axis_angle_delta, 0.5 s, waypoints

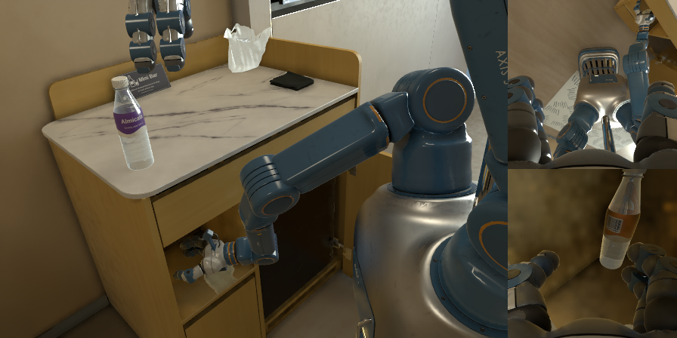R 594 -270 497, 98 -4 -19, -4 -100 0, 71, tips 0 -47 116, 15 46 118, -15 46 117. L 445 56 1149, 0 0 -100, -1 -100 0, 115, tips 0 72 116, 15 -71 117, -15 -71 117. Camera 331 531 1247, 6 -86 -51, -100 -3 -8

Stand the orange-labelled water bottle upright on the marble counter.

right position: 3.3 -2.5 -0.1; rotation: -0.07 -0.99 -0.11 1.8; gripper: 7.1; thumb: 0.0 0.0 0.0; index: 0.0 0.0 0.0; middle: -0.1 0.1 0.0
left position: 0.0 0.0 0.0
